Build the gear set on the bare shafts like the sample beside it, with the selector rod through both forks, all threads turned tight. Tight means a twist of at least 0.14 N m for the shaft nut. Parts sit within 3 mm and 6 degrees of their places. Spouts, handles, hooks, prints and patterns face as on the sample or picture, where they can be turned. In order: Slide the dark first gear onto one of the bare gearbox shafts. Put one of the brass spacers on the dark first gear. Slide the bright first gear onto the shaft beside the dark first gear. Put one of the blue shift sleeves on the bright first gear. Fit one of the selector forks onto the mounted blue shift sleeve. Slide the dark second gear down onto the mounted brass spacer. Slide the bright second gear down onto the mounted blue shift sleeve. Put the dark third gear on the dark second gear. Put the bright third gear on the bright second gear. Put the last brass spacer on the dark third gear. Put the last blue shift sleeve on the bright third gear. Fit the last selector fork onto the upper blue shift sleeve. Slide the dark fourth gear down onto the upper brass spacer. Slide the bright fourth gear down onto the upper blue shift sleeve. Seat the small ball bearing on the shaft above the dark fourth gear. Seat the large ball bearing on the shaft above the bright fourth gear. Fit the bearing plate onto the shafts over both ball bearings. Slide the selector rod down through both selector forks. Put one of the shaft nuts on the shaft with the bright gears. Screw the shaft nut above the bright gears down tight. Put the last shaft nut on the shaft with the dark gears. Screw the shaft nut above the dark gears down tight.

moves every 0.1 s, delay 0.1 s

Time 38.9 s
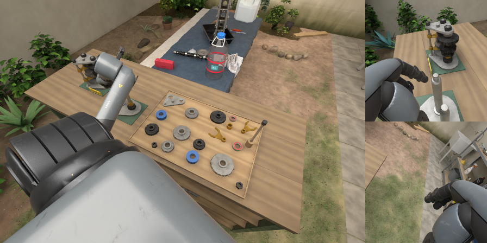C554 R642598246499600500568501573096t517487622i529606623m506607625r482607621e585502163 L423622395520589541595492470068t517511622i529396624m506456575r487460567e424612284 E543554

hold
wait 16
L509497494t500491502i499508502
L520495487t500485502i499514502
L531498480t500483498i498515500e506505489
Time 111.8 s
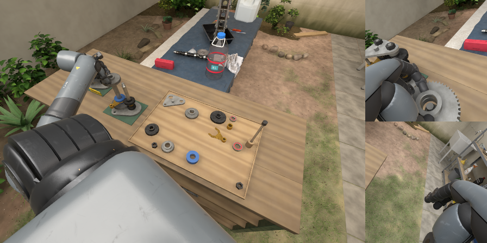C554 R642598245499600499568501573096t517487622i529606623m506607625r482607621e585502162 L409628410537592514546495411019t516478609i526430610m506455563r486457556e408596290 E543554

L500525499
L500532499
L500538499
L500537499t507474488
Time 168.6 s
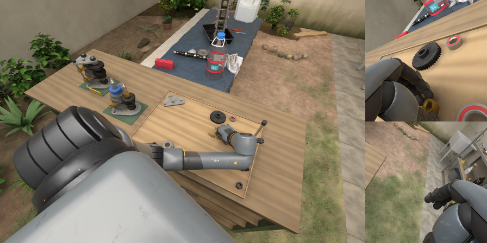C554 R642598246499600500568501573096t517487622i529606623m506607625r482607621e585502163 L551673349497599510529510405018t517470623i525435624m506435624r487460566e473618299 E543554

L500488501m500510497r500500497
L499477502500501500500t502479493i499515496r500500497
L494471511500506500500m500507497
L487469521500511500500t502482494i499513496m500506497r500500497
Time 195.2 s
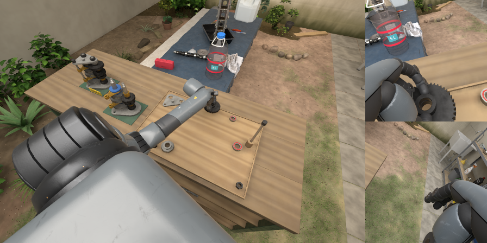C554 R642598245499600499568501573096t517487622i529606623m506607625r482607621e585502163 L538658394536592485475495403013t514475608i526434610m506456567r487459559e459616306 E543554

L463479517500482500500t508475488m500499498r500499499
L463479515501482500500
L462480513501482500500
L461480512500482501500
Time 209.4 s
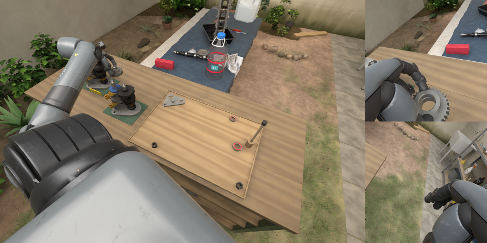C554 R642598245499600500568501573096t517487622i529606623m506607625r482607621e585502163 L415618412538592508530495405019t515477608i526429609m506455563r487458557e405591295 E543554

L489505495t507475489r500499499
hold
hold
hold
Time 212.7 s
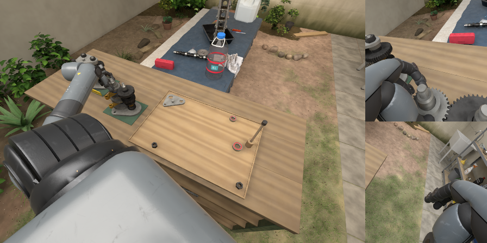C554 R642598246499600500568501573096t517487622i529606623m506607625r482607621e585502163 L409640410539592508531495405022t517479608i526427610m506455563r486457556e409597293 E543554

Lt501506501i501494500m500501502r500501502
L500497500i501494500m500501505r500501505
L498491500i500496500m500500506r500501505
L496484499i500499500m500500506r500501505e493492499
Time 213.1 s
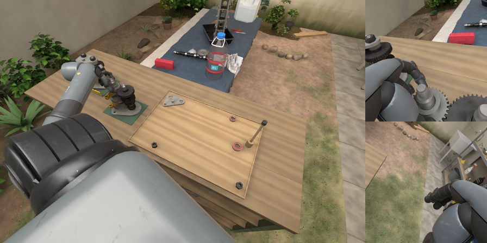C554 R642598246499600500568501573096t517487622i529606623m506607625r482607621e585502163 L409639410539592508531495405029t517484609i527422610m506456565r487458558e409597293 E543554

L495478498i500501500m500500506r500501505
L495475498m500501505r500501504
L496478499r500501503
L497483500
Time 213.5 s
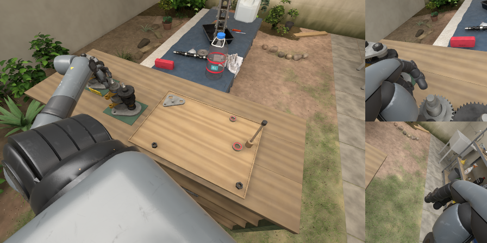C554 R642598246499600500568501573096t517487622i529606623m506607625r482607621e585502163 L407630409539592508531496405030t518486609i527421610m506456573r487459565e406593292 E543554

L499491500m500500501
Lr500500501
hold
hold
hold
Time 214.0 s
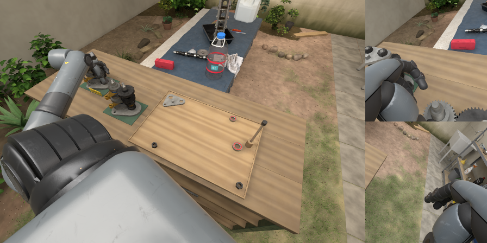C554 R642598246499600500568501573096t517487622i529606623m506607625r482607621e585502163 L407626409539592508531495405030t518486609i527421610m506456575r487460567e405592292 E543554

hold
L499501500
hold
L500500500
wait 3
Lt499502503i500497505m500500504
Lt499508510i501488512m500495522
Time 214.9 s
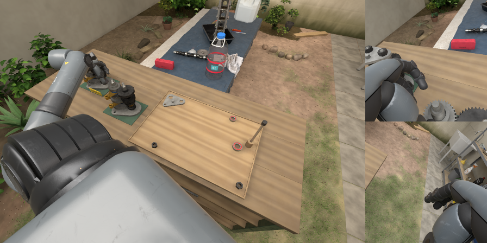C554 R642598246499600500568501573096t517487622i529606623m506607625r482607621e585502163 L407626409539592508531495405030t518486609i527421610m506457575r487460567e405592292 E543554

Lt499518513i502479513m500472542
Lt500522509i502481508m500447543
Lt500518503i501486501m500444526
Lm500464507
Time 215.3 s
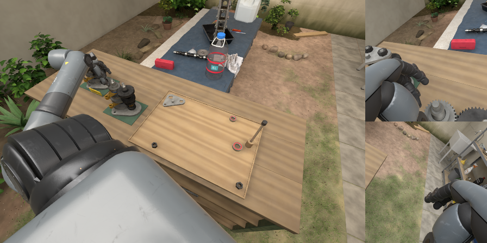C554 R642598246499600500568501573096t517487622i529606623m506607625r482607621e585502163 L407626409539592508531495405070t516502622i528400624m506432617r487460567e405592292 E543554

Lt500505500m500483500
Li500499500
hold
L502499500t500497501i499508502m500503500
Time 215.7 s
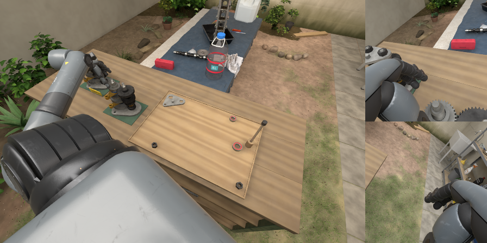C554 R642598246499600500568501573096t517487622i529606623m506607625r482607621e585502163 L407626409539592508531495405096t516513622i529394623m506394625r487460567e405592292 E543554

L511496498500501501500t500491502i499514502m500509500
L523493496500503502500t500486502i499515501m500511500
L538494495499508504500t500487501i499512500m500511500
L548496494499513507500i499511500m500511500
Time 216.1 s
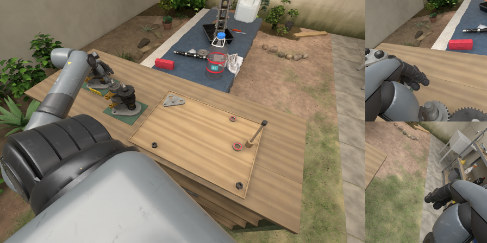C554 R642598246499600499568501573096t517487622i529606623m506607625r482607621e585502163 L412625408537592507529496404085t516506623i528407625m506401625r487460567e405592291 E543554

L552498494500515508500i499511500m500512500
L553500493500516509500t500497498i499511500m500512500
L553501493500516509500t500491500i499511500m500512500
L553501492500516509500t500489500i499510500m500512500e500495511
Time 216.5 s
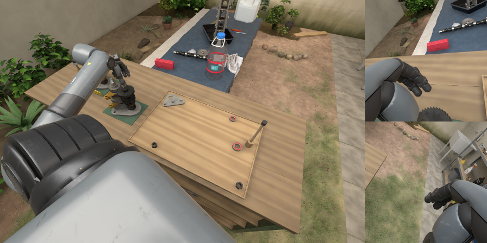C554 R642598246499600499568501573096t517487622i529606623m506607625r482607621e585502163 L436624404524597499505498400059t517495624i526422625m506418625r487460567e406592294 E543554

L553502492501517509500t500489500i499506500m500512500
L553503492502517508500t500490500i500504500m500506500
L553503492503516508500t500490500m500504500
L553504492503515508500t500497499i500503499m500503499
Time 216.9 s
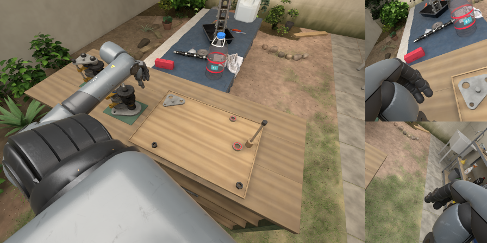C554 R642598246499600500568501573096t517487622i529606623m506607625r482607621e585501163 L459625401510599497480499402035t517482624i526430625m506430625r487460567e407590300 E543554

L552505492502513506500t501484496i499509497m500510496r500500498
L554505491502510504500t500497500i500499500m500500499r500501500
L554506491501506502500t501490498i500503499m500503499r500500499
L553507492501503501500t500504501i500495501m500495502r500500501
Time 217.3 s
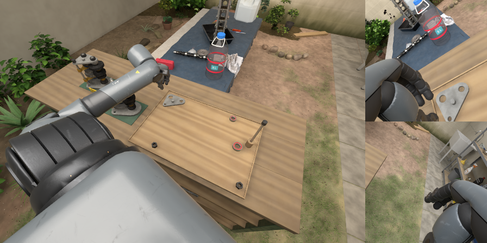C554 R642598246499600499568501573096t517487622i529606623m506607625r482607621e585501163 L480627397501600500464500407019t517471622i525436623m506436622r487460566e412591307 E543554

L555508492t500503501i500497501
L554508491
L554509491
L554510491
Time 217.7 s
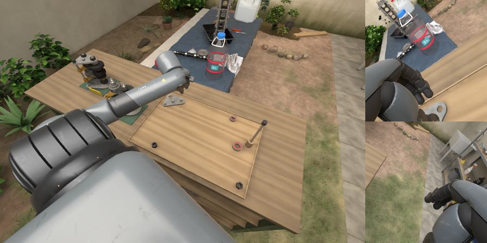C554 R642598246499600499568501573096t517487622i529606623m506607625r482607621e585502163 L504630394499600500462500408027t517475623i526431625m506431624r487460567e424596315 E543554

L553511491
L553512492e538508512
L552514492
L551516491
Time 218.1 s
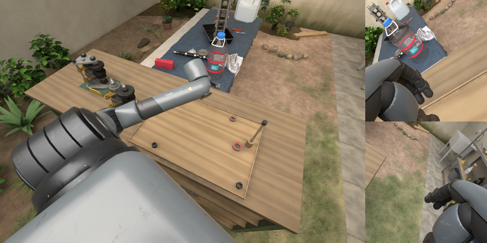C554 R642598246500600500568501573096t517487622i529606623m506607625r482607621e585502163 L527636390500600500462500407027t517475623i526431625m506431624r487460567e441601321 E543554

L552519491
L550520492
L547524492
L544528492
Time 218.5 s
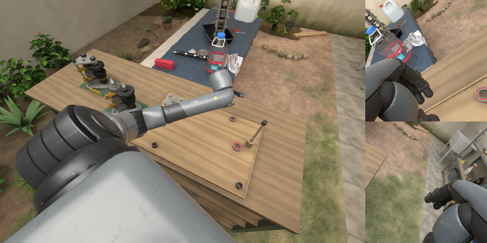C554 R642598246499600499568501573096t517487622i529606623m506607625r482607621e585502163 L550644386499600500462500407027t517475623i526431625m506431624r487460567e460604323 E543554

L538534493
L530538495
L517535497
L507526499
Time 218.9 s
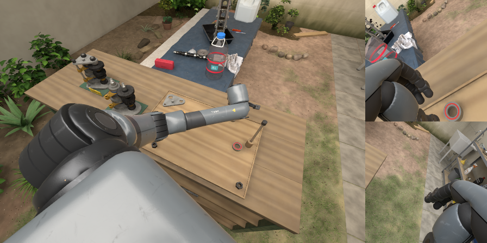C554 R642598246499600500568501573096t517487622i529606623m506607625r482607621e585502163 L567658383499600500462500407027t517475623i526431625m506431624r487460567e477605320 E543554

L501514500
L499504500
hold
hold
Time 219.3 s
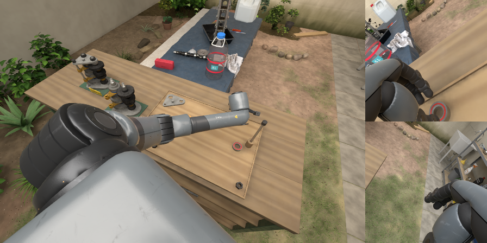C554 R642598246499600500568501573096t517487622i529606623m506607625r482607621e585502163 L570665383500600500462500407027t517475623i526431625m506431624r487460567e481606318 E543554

L500506501
L500512501
L500512500
L500509500
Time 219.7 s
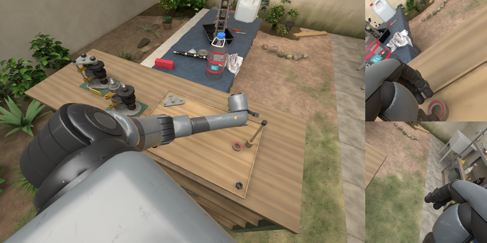C554 R642598246499600500568501573096t517487622i529606623m506607625r482607621e585502163 L569668383500600500462500407027t517475623i526431625m506431624r487460567e481606318 E543554

L499507499
L499505499
L500503500
L500502500
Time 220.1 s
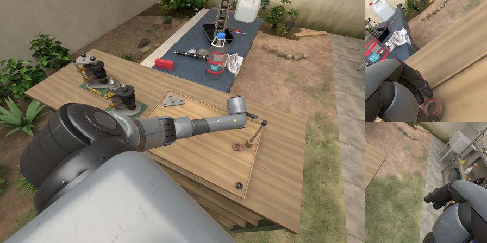C554 R642598246499600500568501573096t517487622i529606623m506607625r482607621e585502163 L569671383500600500462500407027t517475623i526431625m506431624r487460567e482606317 E543554

Lt500501500
hold
hold
L497502498e495500503
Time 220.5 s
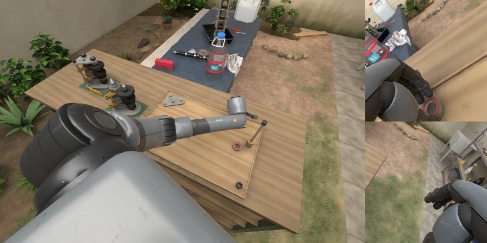C554 R642598246499600500568501573096t517487622i529606623m506607625r482607621e585502163 L570671383500600500462500407028t517476623i526431625m506431624r487460567e482606317 E543554

L494501496e491501502
L493501495i500501499
L493501495t500499500i500502499
L494501495
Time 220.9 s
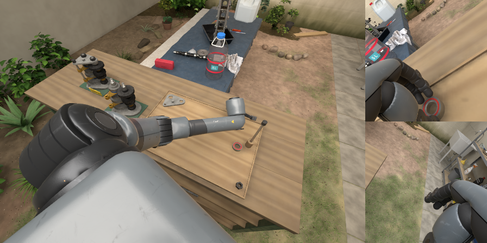C554 R642598246499600500568501573096t517487622i529606623m506607625r482607621e585502163 L568671382500600500462500407029t517476624i526430625m506431624r487460567e479606318 E543554

L495501496
L496501498
Li500502500
Lt500498500
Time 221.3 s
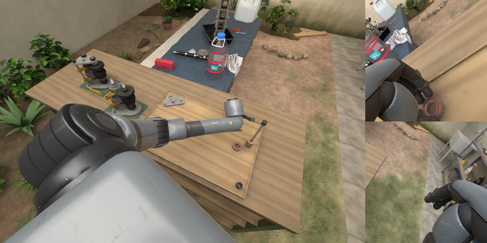C554 R642598246499600500568501573096t517487622i529606623m506607625r482607621e585502163 L566671380500600500462500407029t517476624i526430624m506431624r487460567e477608317 E543554

hold
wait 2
L501497500t500501500i500499500m500497500
L501494501500499500500t500508500i501492500m500491500
L501493501500497500500t500509500i501491500m500492500
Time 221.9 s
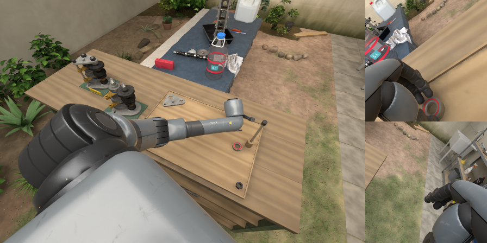C554 R642598246499600500568501573096t517487622i529606623m506607625r482607621e585502163 L566671380500600500462500407029t517476624i526431624m506430624r487460567e477608317 E543554

L500494500500496500500t500507500i501494500
Lt500502500
L500499500500499500500
hold
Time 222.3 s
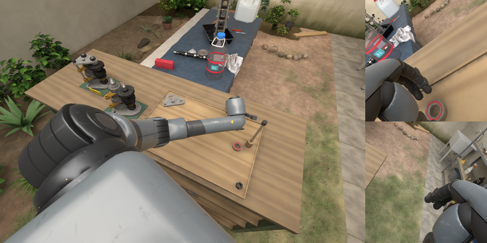C554 R642598246499600500568501573096t517487622i529606623m506607625r482607621e585502163 L566669380500600500466500406045t516484624i526423625m506423624r487460567e477608317 E543554

hold
L500507499
L499514499
L499513499
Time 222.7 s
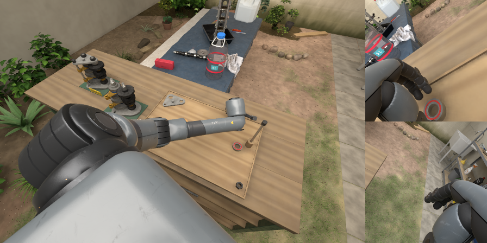C554 R642598246499600500568501573096t517487622i529606623m506607625r482607621e585502163 L566671380500600500467500406045t517484624i526423625m506423624r487460567e477608317 E543554

L500508500
L500504500
hold
Lt501500500
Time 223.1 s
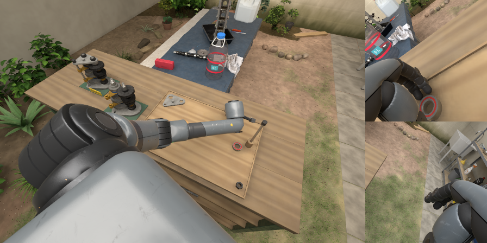C554 R642598246499600500568501573096t517487622i529606623m506607625r482607621e585502163 L566674380500600500466500406045t516484624i526423624m506423624r487460567e479608316 E543554

hold
Lt501496500i500502500m500503500
Lt501490500i499508500m500508500
Lt501488500i499512500m500512500
Lt500488500i499512500m500512500
L499503501t500497499i500500499m500500499
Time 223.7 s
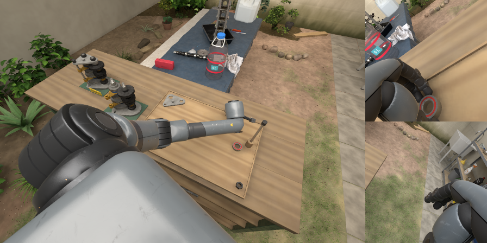C554 R642598246499600500568501573096t517487622i529606623m506607625r482607621e585502163 L566673380500600500466500406031t516479624i526430625m506431625r487460567e479608316 E543554

Lt501487497i500502499m500502498r500500498
Lt502478494i500506498m500506497r500500497
Lt503476493i499509498m500509497
L499501501t503476493i499512497m500512496r500500497
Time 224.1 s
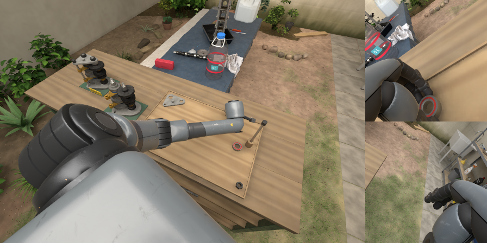C554 R642598246499600500568501573096t517487622i529606623m506607625r482607621e585502163 L566674380500600500466500406030t516477623i526430624m506431624r487460565e479608316 E543554

L499491501i499513497r500500497
L497480501t503478494r500500497
L489471502r500500497
L477468503
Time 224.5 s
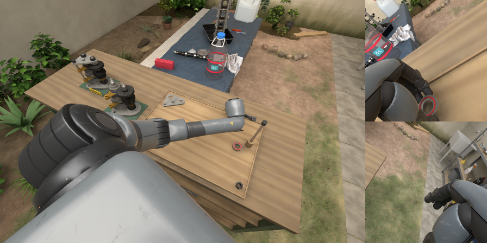C554 R642598245499600499568501573096t517487622i529606623m506607625r482607621e585502163 L565669380500600500467500406029t516476623i526430624m506431624r487460561e476608316 E543554

L465471506r500499497
L457475507e458498505
L453478508e456496504
L452480508r500499499e457494500
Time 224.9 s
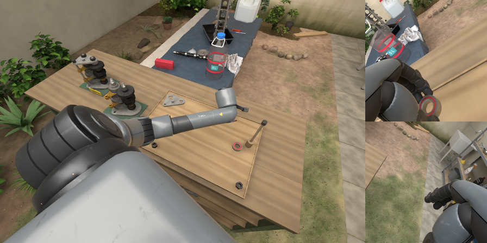C554 R642598246499600500568501573096t517487622i529606623m506607625r482607621e585502163 L551657382500600500467501406029t516476623i526430624m506431624r487459558e461608319 E543554

L451480508e458492498
L452480507e460490497
L452481507e461489496
L452482508e462487494
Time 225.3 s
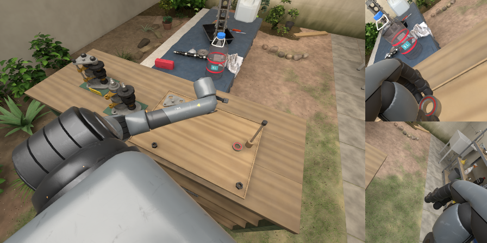C554 R642598246499600500568501573096t517487622i529606623m506607625r482607621e585502163 L530648386500600501466501406029t516476623i526430624m506431624r487458557e442605317 E543554

L452482508e463485493
L451482508e464483491
L452482508e466482489
L452482508499499500500e468481488
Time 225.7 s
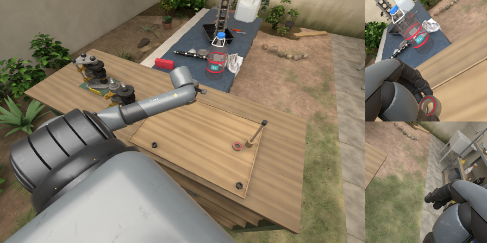C554 R642598246499600500568501573096t517487622i529606623m506607625r482607621e585501163 L506638389500600500466500406029t516476623i526430624m506431624r487458557e422596312 E543554

L451482507
L451483507500499500500
L451483508500498501500
L451483508500496501500
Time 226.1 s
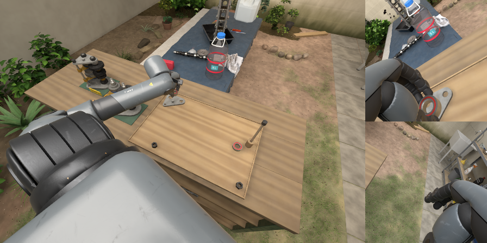C554 R642598246499600500568501573096t517487622i529606623m506607625r482607621e585502163 L487632392501600500467500406029t516476623i526430624m506431624r487458557e412590308 E543554

L451484508500495500500
L451485508500494500500
L450485507500494501500
L450486507500494501500
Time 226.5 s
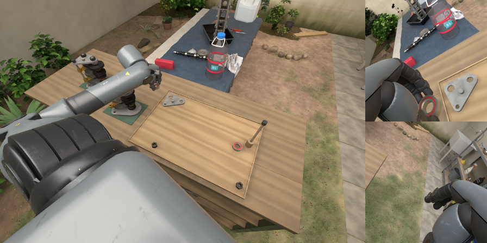C554 R642598246499600500568501573096t517487622i529606623m506607625r482607621e585502163 L465624396501600500474500404029t516476623i526430624m506431624r487458557e403585300 E543554

L450488508500494500500
L451489508500494500500
L451492507500495501500
L455496506500495501500
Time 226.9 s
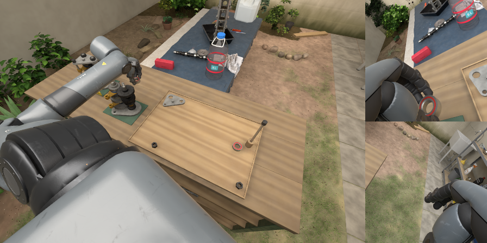C554 R642598246499600500568501573096t517487622i529606623m506607625r482607621e585502163 L442619399501600500483500402029t516476623i526430624m506431624r487458557e399582294 E543554

L466502505
L478507504
L490506502
hold
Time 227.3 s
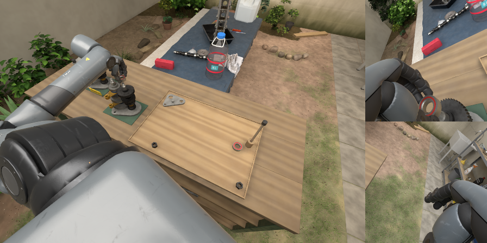C554 R642598246499600500568501573096t517487622i529606623m506607625r482607621e585502163 L427619402500600500487500401029t516476623i526430624m506431624r487458557e398581291 E543554

hold
hold
hold
L501505499
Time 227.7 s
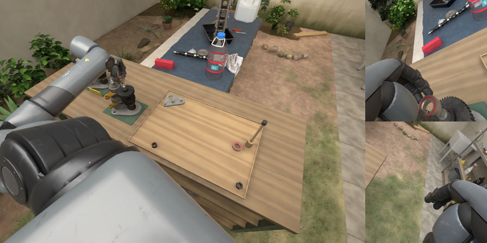C554 R642598246499600500568501573096t517487622i529606623m506607625r482607621e585502163 L426620402500600500487500401029t516476623i526430624m506431624r487458557e398581291 E543554

L501511499e500501498
L501513499e500501498
L500512499
L500511500
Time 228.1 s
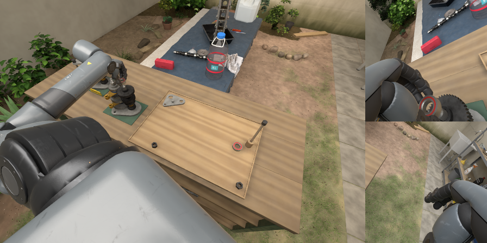C554 R642598246499600500568501573096t517487622i529606623m506607625r482607621e585502163 L427624401500600500487500401029t516476623i526430624m506431624r487458557e398582291 E543554

L500511499
L500509499
L500506500
hold
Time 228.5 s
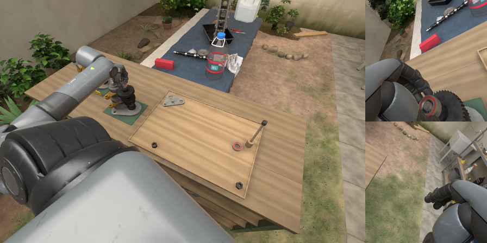C554 R642598246499600500568501573096t517487622i529606623m506607625r482607621e585502163 L427628401500600500487500401029t516476623i526430624m506431624r487458557e399583290 E543554

hold
hold
Lt501488498i500506499m500506499
Lt499500500i500501500m500501500
L500499500t500501500i500499500m500499500
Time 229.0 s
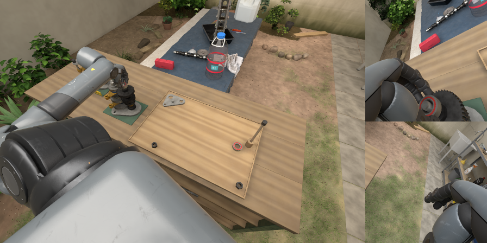C554 R642598246499600500568501573096t517487622i529606623m506607625r482607621e585502163 L427629402500600500487500401030t516477624i526430625m506431625r487458557e399584290 E543554

L500499500t500501500i500498500m500498500
L500499500
L500498500
L500497500
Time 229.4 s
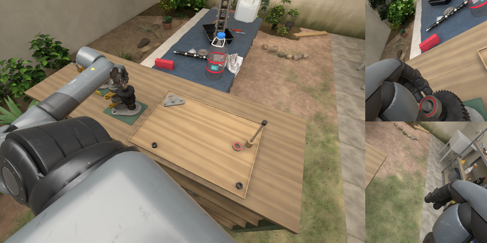C554 R642598246499600500568501573096t517487622i529606623m506607625r482607621e585502163 L427629402500600500487500401034t516479624i526428625m506429625r487458557e399583290 E543554

L499496500
L499495501
L500494501t501496500i500503500m500503500r500502510
L500494500t501494500i500505500m500505500
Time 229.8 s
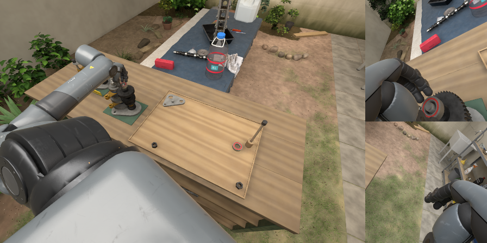C554 R642598246499600500568501573096t517487622i529606623m506607625r482607621e585502163 L426626402500600500487500401032t516478624i526428625m506429625r487459559e399583291 E543554

L500496499t501494500i500505500m500505500
L500497500t500495500i500505500m500505500
Lt500496500i500505500m500504500
L500499500t500491498i500505499m500505498r500500499
